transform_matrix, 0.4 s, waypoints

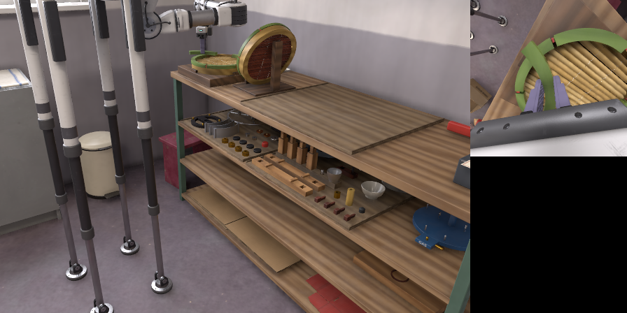R 659 236 958, -1 0 -100, 71 70 -1, 19. Base. Camera -493 -1452 1365, 57 70 -44, 78 -62 2
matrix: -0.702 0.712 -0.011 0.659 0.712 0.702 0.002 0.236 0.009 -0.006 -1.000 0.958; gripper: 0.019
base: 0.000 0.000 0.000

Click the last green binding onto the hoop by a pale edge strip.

matrix: -0.832 0.555 0.001 0.800 0.555 0.832 0.010 0.318 0.005 0.008 -1.000 0.949; gripper: 0.010
